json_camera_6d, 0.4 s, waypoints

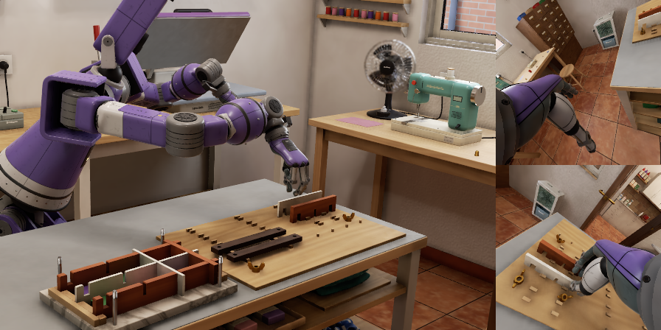R 124 65 1923, -4 96 27, 67 23 -71, 16, tips 15 32 124, 23 62 125, 6 63 125, -10 40 66. L -33 -107 2354, -5 96 27, -100 -6 5, 96, tips 15 12 123, 21 -106 124, 4 -106 125, -13 -107 122. Base. Camera 654, 4 -96 -27
{"right": {"position": [0.124, 0.065, 1.923], "rotation": [0.743, -0.149, 0.653, 0.668, 0.229, -0.708], "gripper": 0.016, "thumb": [0.015, 0.032, 0.124], "index": [0.023, 0.062, 0.125], "middle": [0.006, 0.063, 0.125], "ring": [-0.010, 0.040, 0.066]}, "left": {"position": [-0.033, -0.107, 2.354], "rotation": [-0.068, 0.267, -0.961, -0.997, -0.063, 0.052], "gripper": 0.096, "thumb": [0.015, 0.012, 0.123], "index": [0.021, -0.106, 0.124], "middle": [0.004, -0.106, 0.125], "ring": [-0.013, -0.107, 0.122]}, "base": [0.000, 0.000, 0.000]}

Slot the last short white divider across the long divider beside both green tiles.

{"right": {"position": [0.122, 0.095, 1.933], "rotation": [0.738, -0.151, 0.658, 0.674, 0.228, -0.703], "gripper": 0.016, "thumb": [0.015, 0.031, 0.124], "index": [0.023, 0.062, 0.125], "middle": [0.007, 0.063, 0.125], "ring": [-0.010, 0.041, 0.065]}, "left": {"position": [-0.033, -0.107, 2.354], "rotation": [-0.068, 0.267, -0.961, -0.997, -0.063, 0.052], "gripper": 0.096, "thumb": [0.015, 0.012, 0.123], "index": [0.021, -0.106, 0.124], "middle": [0.004, -0.106, 0.125], "ring": [-0.013, -0.107, 0.122]}, "base": [0.000, 0.000, 0.000]}
